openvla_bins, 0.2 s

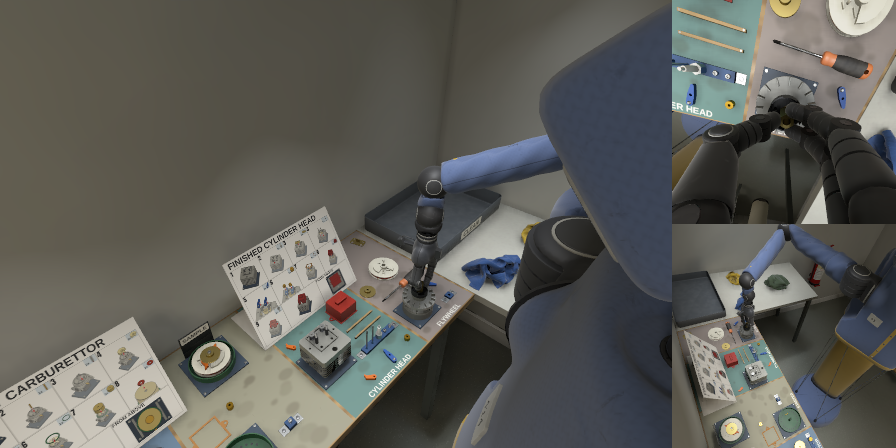R 268 185 1280, 2 80 60, 54 -51 67, 4, tips 0 -15 176, 15 11 178, -15 12 178. Camera 1042, -3 -81 -59

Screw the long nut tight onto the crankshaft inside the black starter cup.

128 127 128 129 185 171 0 128 126 129 128 130 129 128 130 129
